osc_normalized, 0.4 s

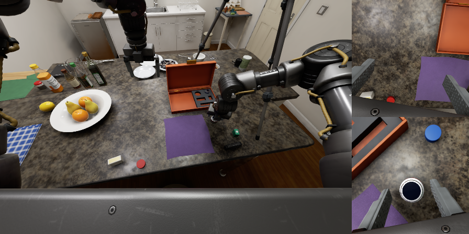R 526 -232 50, 35 -13 -93, -34 -94 0, 62. L 600 140 282, 0 0 -100, 0 -100 0, 110. Base. Head 0 54. Camera 123 0 602, 59 0 -81, 0 -100 0

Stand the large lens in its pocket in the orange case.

[0.003, -0.004, -0.087, 0.000, 0.000, 0.000, -0.13, 0.000, 0.000, 0.000, 0.000, 0.000, 0.000, -1.00, 0.000, 0.000, 0.000, 0.000, 0.000]
